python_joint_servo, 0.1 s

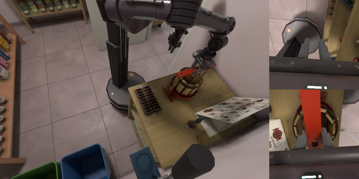R joints 107 -3 -121 73 -69 27 -75, 515 16 1021, -4 -8 -100, -87 50 -1, 34. L joints 89 58 -126 132 -61 -24 -143, 280 214 895, 0 0 -100, 86 -50 0, 22. Torso joints 823. Base. Camera 481 -614 1618, -25 42 -87, 79 61 6
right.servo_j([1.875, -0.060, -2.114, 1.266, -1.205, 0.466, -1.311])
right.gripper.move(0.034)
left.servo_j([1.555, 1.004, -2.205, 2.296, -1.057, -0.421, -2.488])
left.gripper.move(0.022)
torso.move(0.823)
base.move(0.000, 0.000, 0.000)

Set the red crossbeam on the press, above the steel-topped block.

right.servo_j([1.867, -0.050, -2.112, 1.275, -1.193, 0.453, -1.306])
right.gripper.move(0.000)
left.servo_j([1.554, 1.004, -2.205, 2.296, -1.057, -0.422, -2.488])
